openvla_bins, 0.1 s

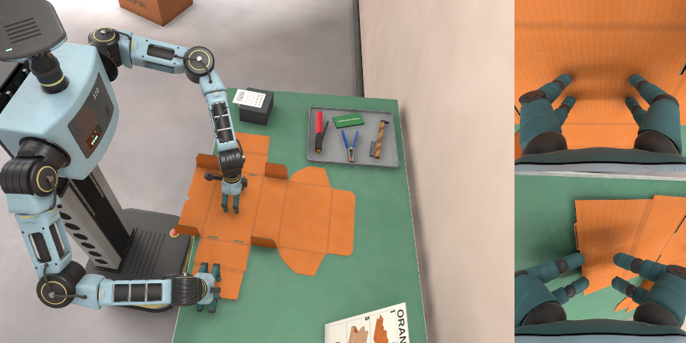R -131 346 1228, 23 22 95, 8 -98 20, 32, tips 18 -26 110, 19 23 109, -19 23 109, -19 -23 109. L -79 92 1400, 1 57 82, 17 -81 56, 78, tips 19 47 131, 19 -47 131, -19 -46 131, -19 47 131. Base. Camera 1220, 0 -57 -82

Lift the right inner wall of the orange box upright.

128 121 123 134 128 126 66 128 128 128 128 128 128 128 128 128 128 128 128 128 128 128 128 128 128 181 128 128 128 128 128 128 128 128 127 128 128 128 128 128 128
